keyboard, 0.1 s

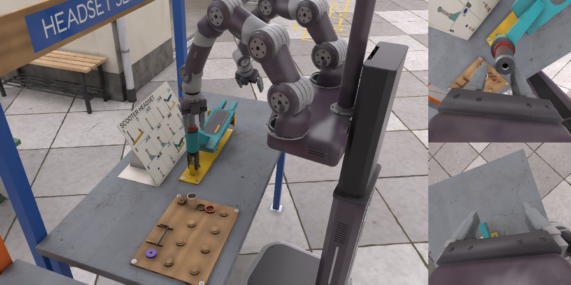R 167 797 1673, 26 84 47, 87 0 -49, 94. L -86 759 1246, 0 100 1, 96 0 28, 52. Base. Camera 1008, -1 55 83, 100 1 0

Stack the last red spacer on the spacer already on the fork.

L> d6 f6 s19 q2
